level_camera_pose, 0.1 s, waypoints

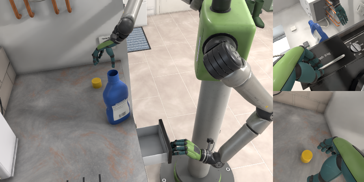R -199 723 993, -9 97 -24, -95 -1 31, 80, tips 15 -1 124, 21 94 126, 4 94 125, -12 95 121, -28 93 108. L 116 1009 685, -93 33 17, 32 95 -6, 0, tips 16 -40 124, 21 -56 125, 7 -50 125, -12 -47 121, -27 -51 109. Camera 1761, -4 68 73, 100 5 0
R450681498491597476405499531080t500500500i500500500m500500500r500500500l500500500 L529752421407533517532595494000t500500500i500500500m500500500r500500500l500500500

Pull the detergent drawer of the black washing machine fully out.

R450681498491597476405499530081l499502499 L531752422407532518531595494000t504463479i499522489m499510494r500502499l500502500
